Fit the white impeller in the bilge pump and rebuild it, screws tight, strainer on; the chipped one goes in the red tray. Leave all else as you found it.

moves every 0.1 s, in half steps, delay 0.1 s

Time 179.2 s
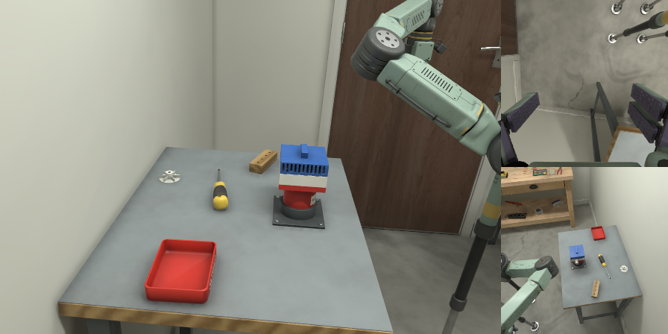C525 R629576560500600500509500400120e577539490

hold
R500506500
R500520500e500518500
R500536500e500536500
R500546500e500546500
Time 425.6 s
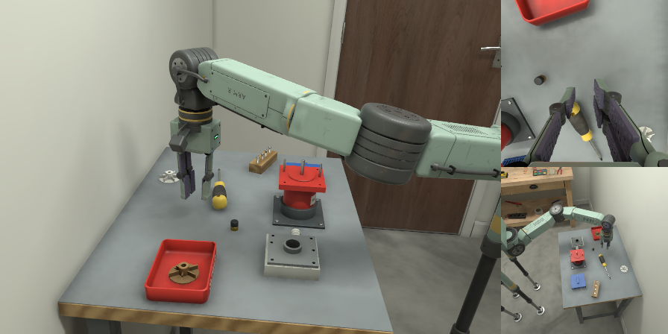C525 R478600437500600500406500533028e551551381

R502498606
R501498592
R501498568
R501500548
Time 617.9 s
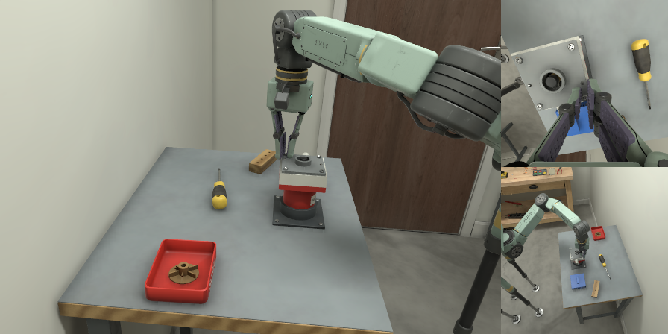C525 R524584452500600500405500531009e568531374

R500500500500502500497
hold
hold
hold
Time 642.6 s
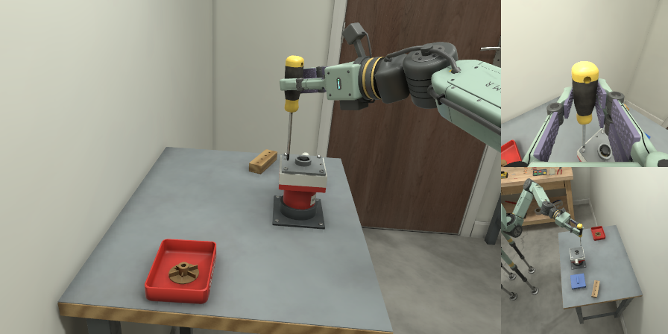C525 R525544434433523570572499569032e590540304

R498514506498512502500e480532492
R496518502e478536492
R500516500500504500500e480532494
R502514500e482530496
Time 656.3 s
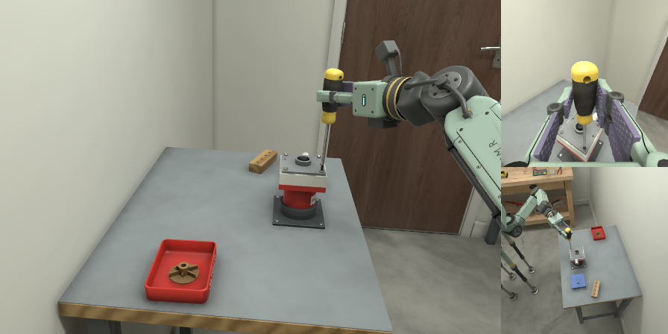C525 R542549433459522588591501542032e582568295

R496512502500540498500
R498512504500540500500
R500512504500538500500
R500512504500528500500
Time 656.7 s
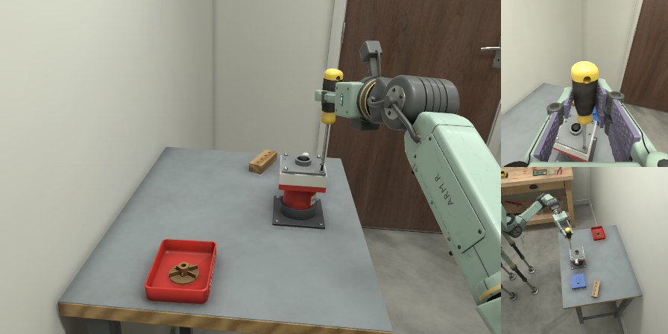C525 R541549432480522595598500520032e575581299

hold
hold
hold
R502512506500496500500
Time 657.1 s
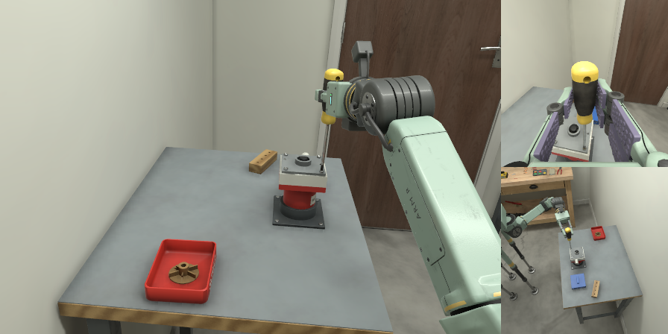C525 R541549432489522597599501511032e572587302

R502512506500488500500
R502512504500490498500
R500512504498496498500
hold
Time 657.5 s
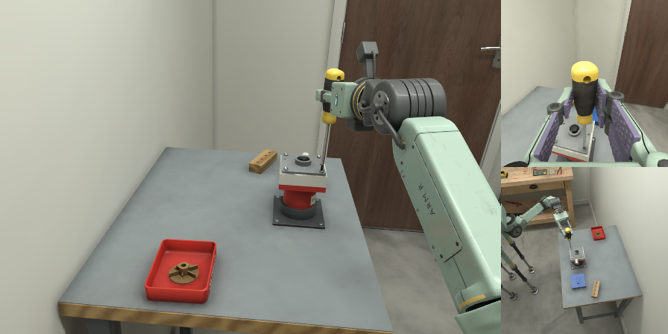C525 R542549432484521596599501516032e574584300

hold
R498494502
R496480504498496496500
R492470510500486498500
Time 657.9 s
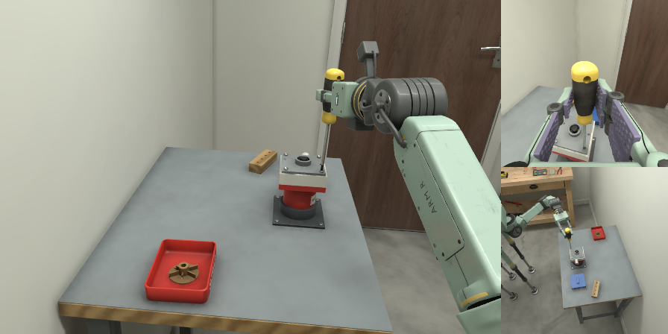C525 R541548433483522596599501517032e574581300

R486476518500474500500
R478486528500462500500
R474494536500452500500e542370513
R471498542498446502500e507406546
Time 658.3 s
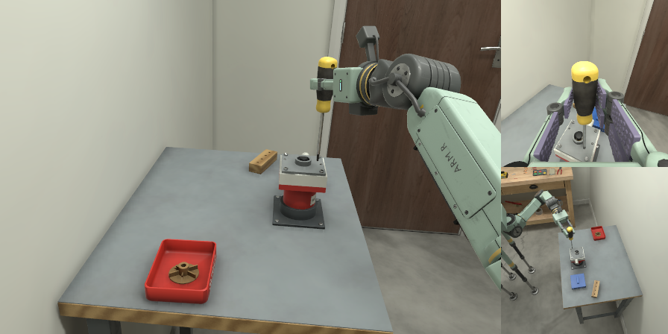C525 R538544437463523590592500538032e581558301

R465498548500438502500e463450586
R463496550502434502500e441472615
R467494544502440502500e442482625
R474498536502450502500e453492619
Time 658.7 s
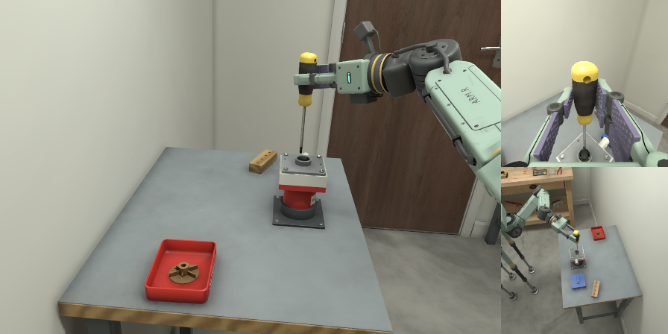C525 R531544446432524569572501570032e574551316

R480500528502462500500e465502598
R488502516500476500500e477508566
R494500506500488500500
hold
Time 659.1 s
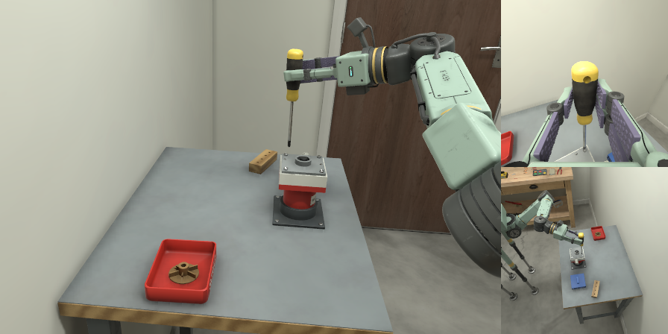C525 R527544452415523547548501587032e566551337

R500500500
hold
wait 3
R498508502500506502500e492520496
R498514504500508502500e484536492
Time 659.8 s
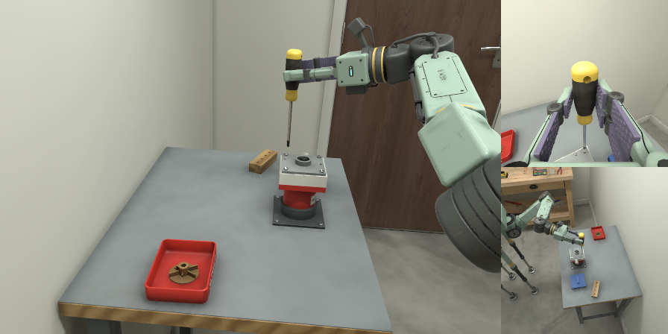C525 R527544452414523547548500588032e566551337

R496518502500506502500e484538496
R500514500e488528500
R500514500e492520502
R500512500
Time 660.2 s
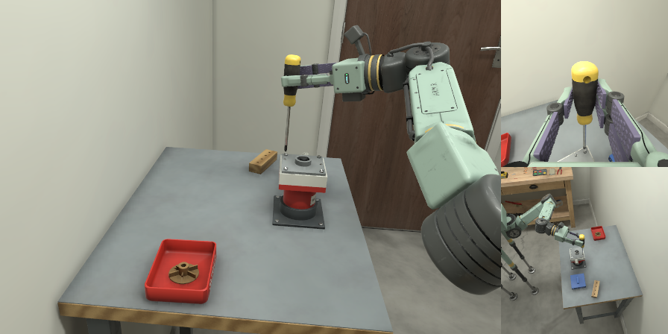C525 R526547453416522550552501586032e563558336

R500512502
R500512500500502500500
R498512500500510500500
R496510500500520498500
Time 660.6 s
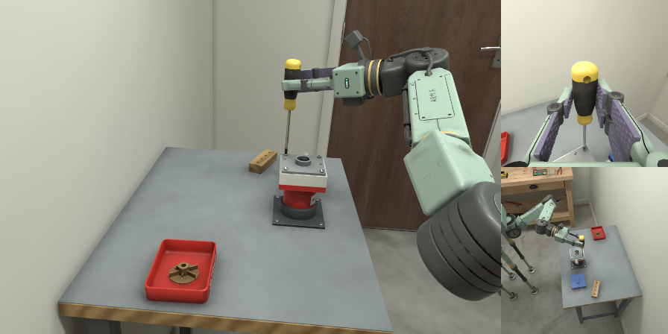C525 R527549453417521551553501585032e563561335

R496512500500528498500
R496512500498536500500
R496512500498538500500
R494512500498540498500
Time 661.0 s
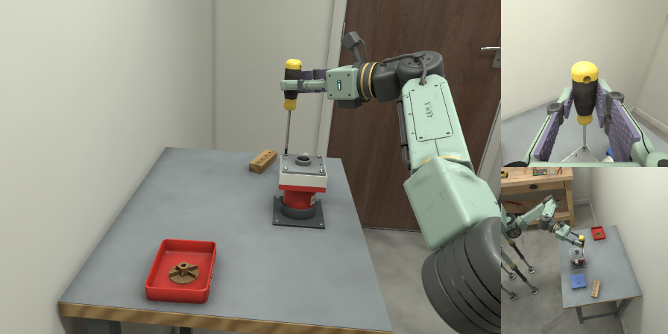C525 R526549452430521568570501571032e563569325

R494512500498540498500
R494512500498540498500
R496512500498538500500
R496512500498540500500
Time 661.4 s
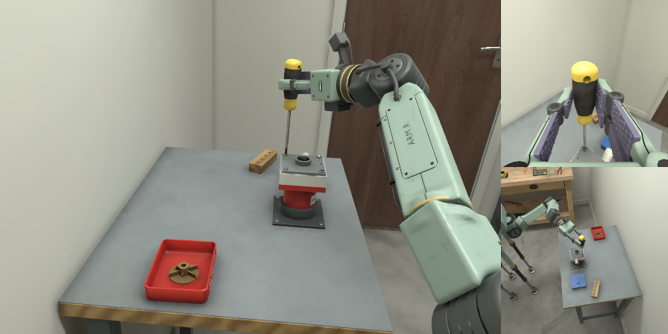C525 R526549452452521585587501549032e564576319

R496512502498540500500
R494512502498540500500e490542510
R496512502498540500500e484546528
R496512502500540500500e479554542
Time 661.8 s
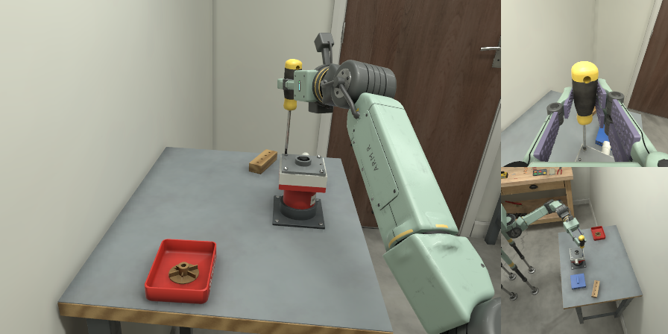C525 R525549452477521595597501523032e562584321

R496512502500540500500
R496512504500542500500
R496512504500542502500
R498512504500542502500
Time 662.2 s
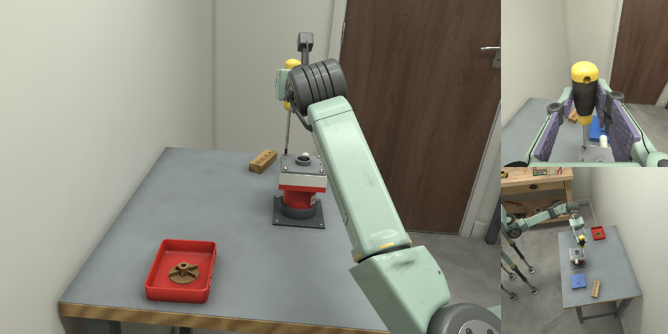C525 R525549452504522598600501495032e558592332

R496512504500540502500
R496512504500540500500
R496512506500542500500
R498512506500544502500
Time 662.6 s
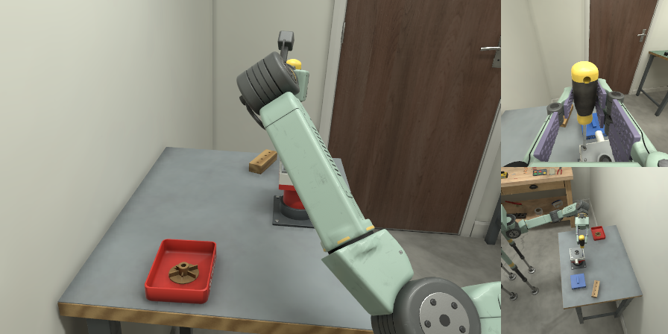C525 R524549452531522593595500469032e555590346

R498512506500542502500
R498512506500542502500
R498512504502536502500
R498512504502530502500
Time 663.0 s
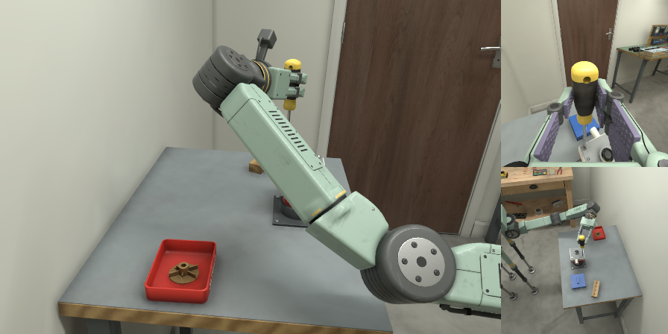C525 R523549452555522581583500444032e556580363

R498512504502528502500
R502510504502522502500e525442576
Re514472538
hold
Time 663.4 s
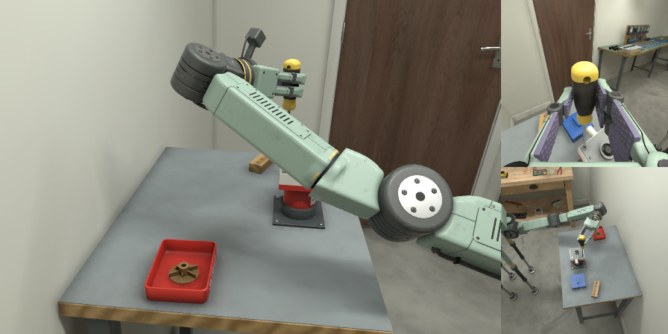C525 R523549452566522572574500433032e559570376

hold
R502512504500496502500
R504512502500488502500
R500512502502488500500
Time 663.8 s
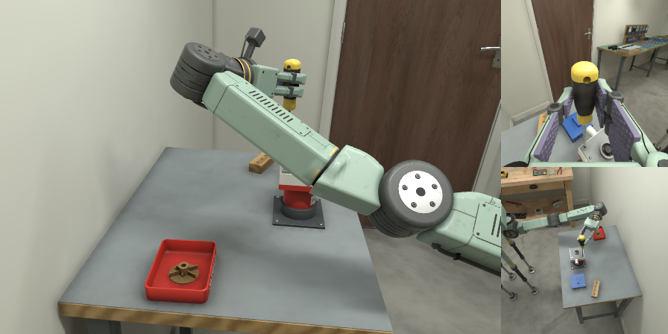C525 R523549452565522573575500434032e559572373

R498512502
hold
hold
R498492504
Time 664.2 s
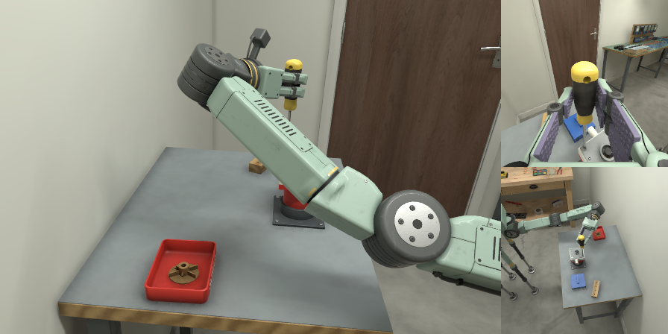C525 R524549452561522576578501438032e556577367

R498476504498498498500
R502468500490494494500
R502474496480490488500
R498488494464484478500
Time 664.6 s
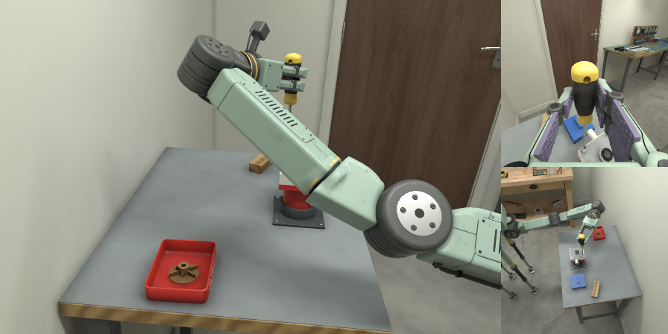C525 R524544452559524577580495440032e558572368

R498500492454480471500
R498508490448474465500
R498516488446470463500
R494522486444466463500
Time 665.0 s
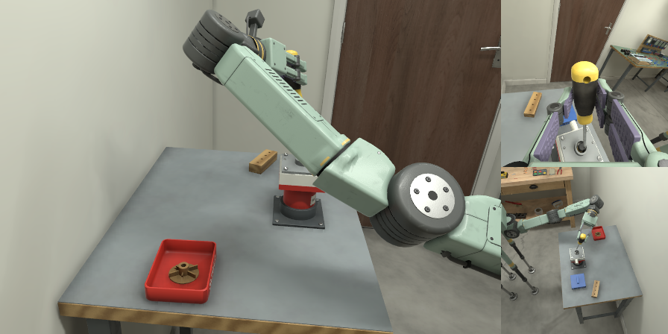C525 R523545451554537576583459461032e559567365

R494522486444464463500
R494524484446460463500
R494524484450458465500
R492526482450456465500
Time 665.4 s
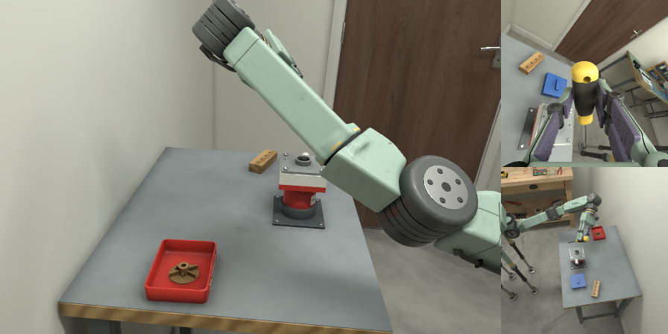C525 R522549448547551572574433499032e559564362

R492524480452454467500
R490524480454452467500
R488524478456448467500
R488526478458448469500
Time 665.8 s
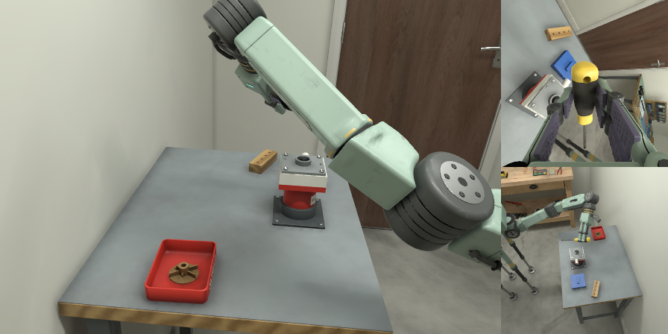C525 R520555444538565566548425546032e560560357

R490526476458446471500
R488524476460444473500
R488524474462442476500
R488524474464442476500
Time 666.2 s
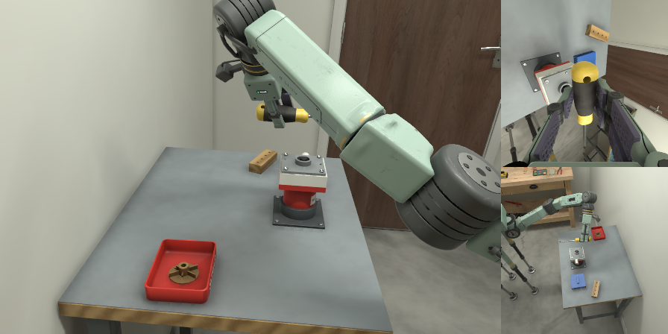C525 R517561438526578556501441581032e563554352

R486524470466438476500
R486524470468438478500
R486524470470438480500
R486522470470436482500e508492488
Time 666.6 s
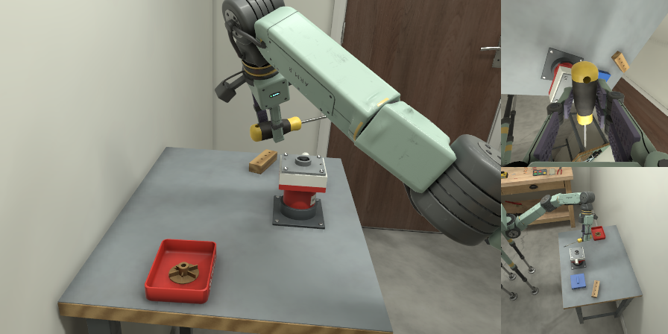C525 R515566433518586547459463584032e564551349

R486522468472434486500e504492488
R486522466474432486500e504494488
R486522464474432488500e504496488
R486522462476430490500e498500490
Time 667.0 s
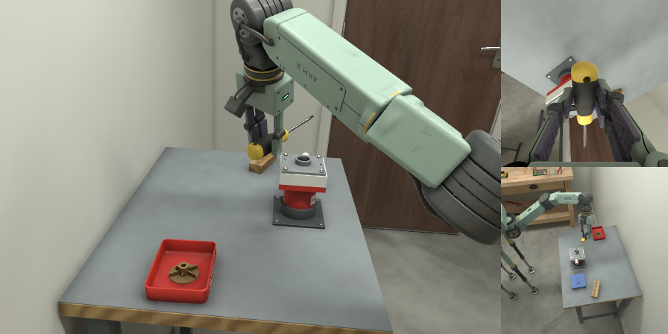C525 R512571425508594533416488553032e566549345

R486520462478432492500e500500490
R488518466482438494500
R490516470484444496500
R494510478488460498500
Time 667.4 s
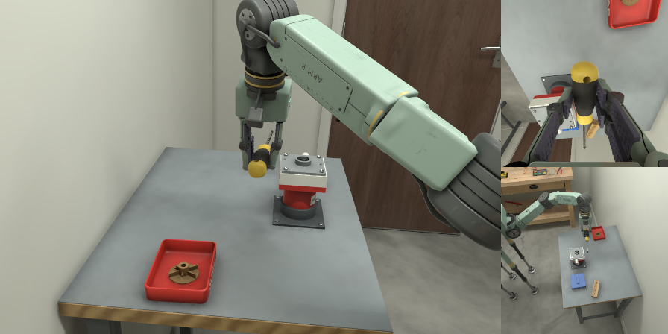C525 R509575418501598522401498514032e566548343

R494506484492472498500
R496504492498486498500
hold
R500500500500500500500
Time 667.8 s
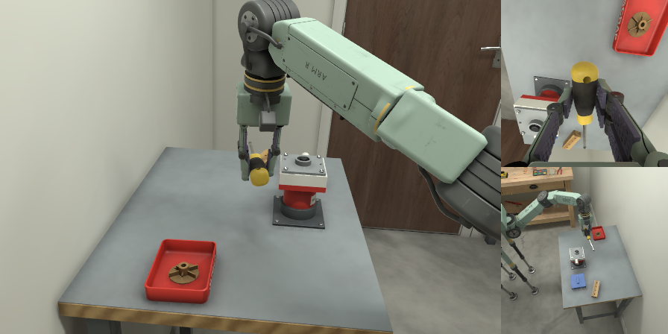C525 R508577414498599515400500492032e568546343

hold
hold
R500498500
hold
hold
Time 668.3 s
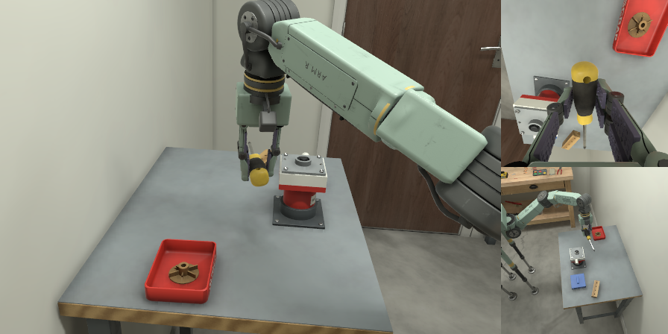C525 R508577414498599515400500492032e568546343

R500498500
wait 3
B501498500
B503493500
R500500502 B505485500
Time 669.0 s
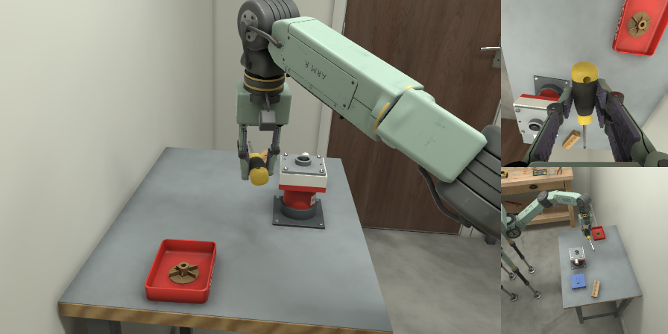C525 R507577415498599516400499492032e567546344

B508478500
B511471500
B513466500
B514463500
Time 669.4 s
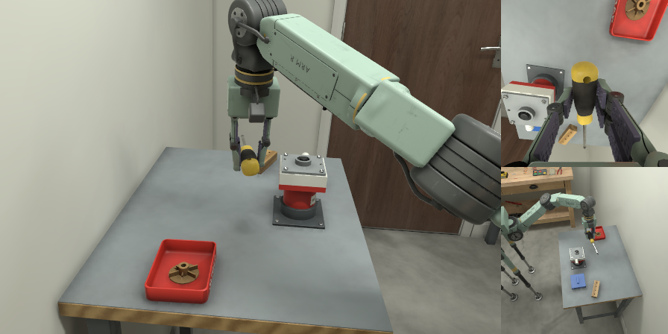C525 R503577425498599516400499492032e563546352

B514461500
B514461500
B514463500
B513466500
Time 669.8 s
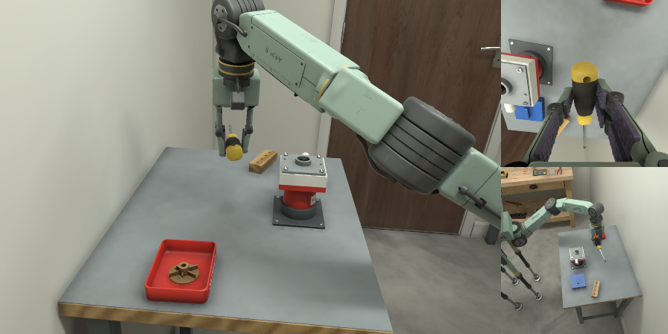C525 R495577443498599515400500492032e554546371

B511470500
B509477500
B506484500
B503492500
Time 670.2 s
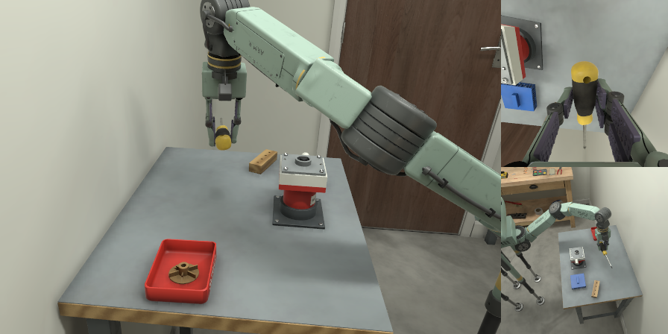C525 R490577453498599515400500492032e550546380

hold
hold
hold
hold
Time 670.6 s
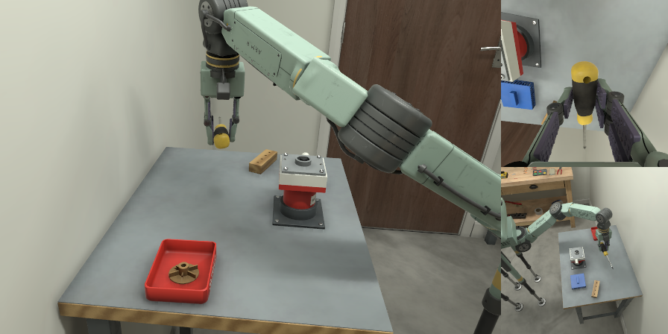C525 R490577453498599515400500492032e549546382

hold
R500516500
R500538500
R498562500
R498580502
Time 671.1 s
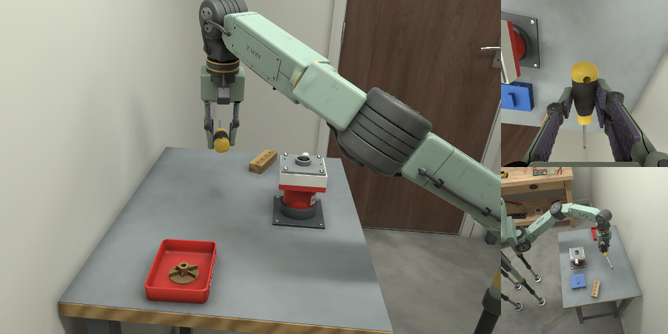C525 R490580453498599515400499492032e549548381

R498592502
R498598502
R498586500
R500566500
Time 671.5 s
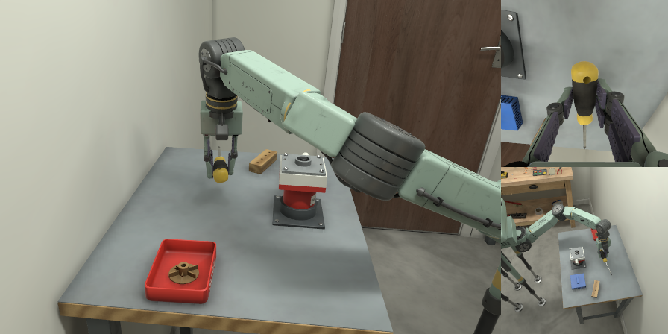C525 R489600454498599515400500492032e546555376

R500546500
R500534500
R500518500
hold
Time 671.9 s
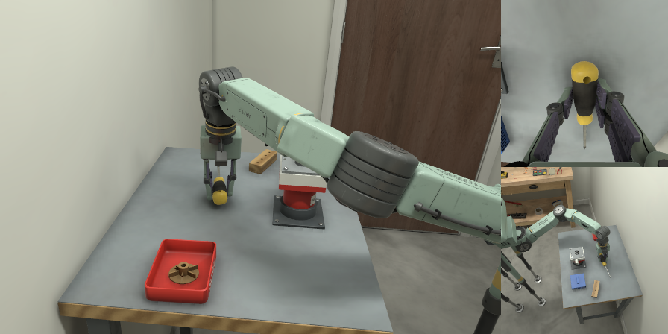C525 R489612454498599515400500492032e544560373

R500498500
hold
R500500500
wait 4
R500500498
hold
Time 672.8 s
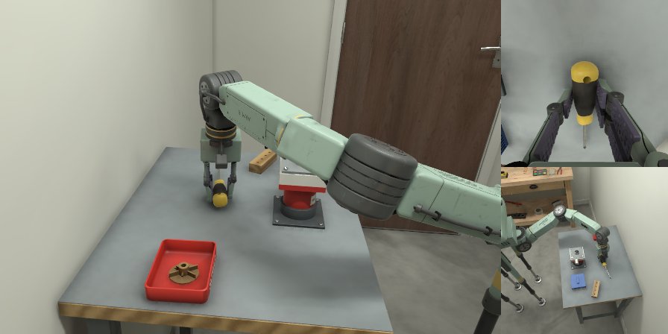C525 R489612454498599515400500492032e544560373

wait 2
R500500500
R500504500
R500506500
R500506500
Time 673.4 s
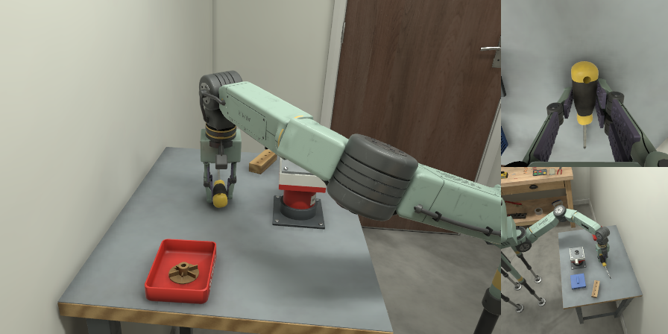C525 R489612454498599515400500492032e544560373

R500508500
R500508500
R500500500500500500520
hold
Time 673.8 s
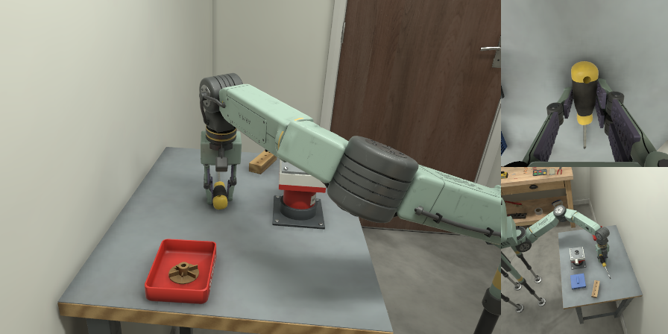C525 R489613454498599516400499492032e544561372

hold
hold
hold
hold
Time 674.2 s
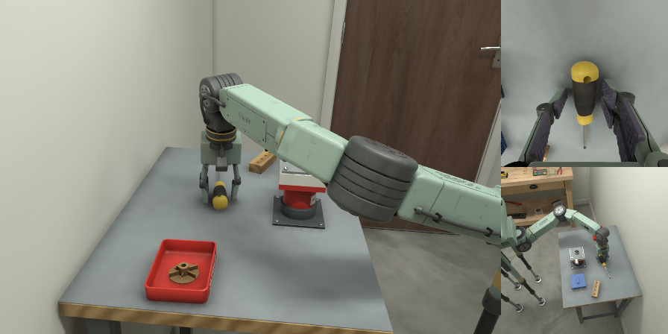C525 R489613454498599516400499492052e544561372

R500480500
R500458500500502500480
R504436502500508500500
R512426506498520500500
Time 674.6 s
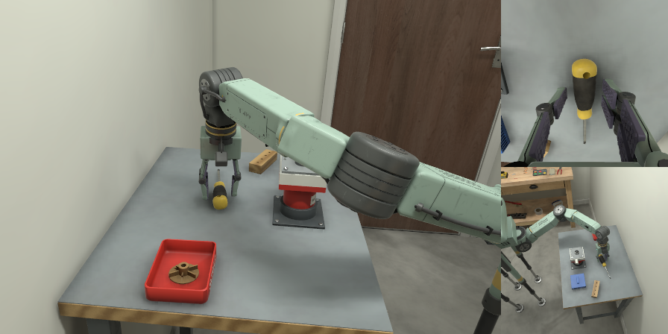C525 R489607454498599516400500493049e545557374

R526428516496550500500
R542436527496578502500
R550440529496594502500
R552440529496596502500
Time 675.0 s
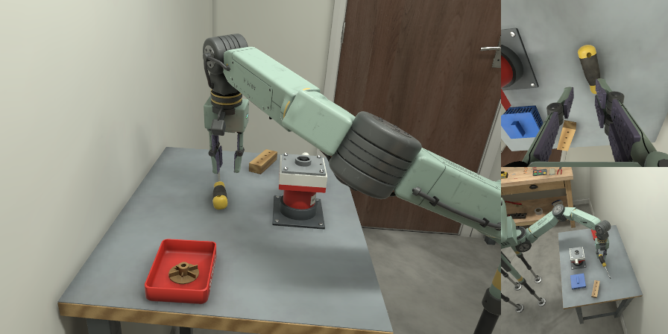C525 R494594457503599514404499526032e546554378

R550442529496596502500
R548446527494594502500
R554454531496596502500
R560466535498596502500
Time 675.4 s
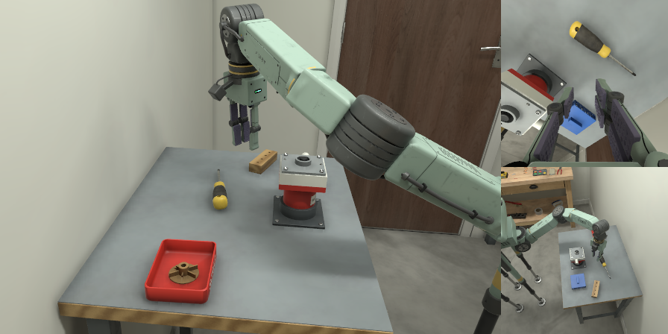C525 R506580464508600505452500588032e546550390

R564484537498594504500
R568496539500596504500
R571502541500598504500
R570504541500596504500e492516528
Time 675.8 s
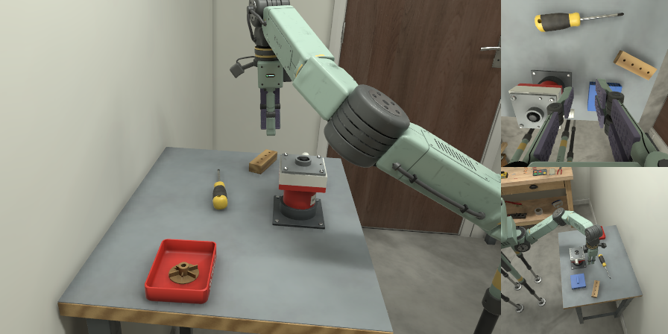C525 R520577472507600499521500598032e546550395

R566510539502596502500
R556524533504594500500
R546544527504594502500
R538562522504594502500e490524496
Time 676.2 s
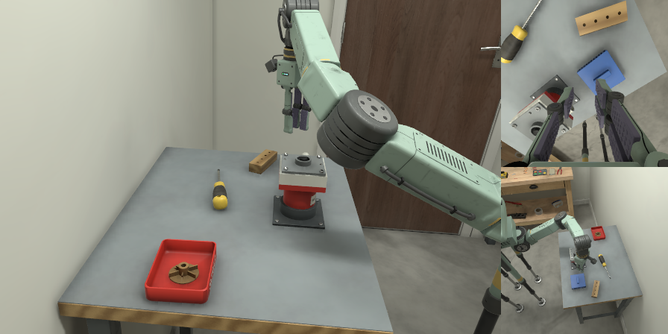C525 R534581479502600497579500561032e543556399

R530564518504586500500e490524492
R526556514504574498500e488530496
R520542512504556498500e494516496
R512528508502538500500e502496494
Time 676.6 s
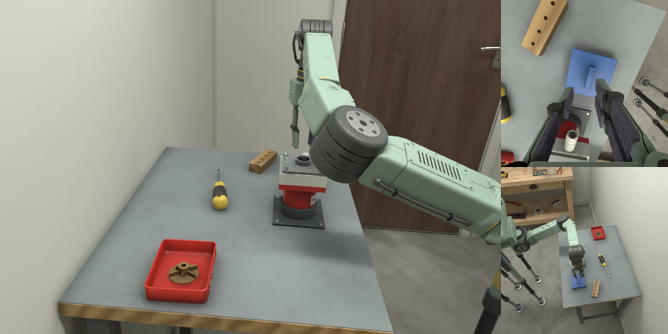C525 R540593483500600499600500505032e542560398

R506514504502520500500e502492494
hold
R500500500500500500500
hold
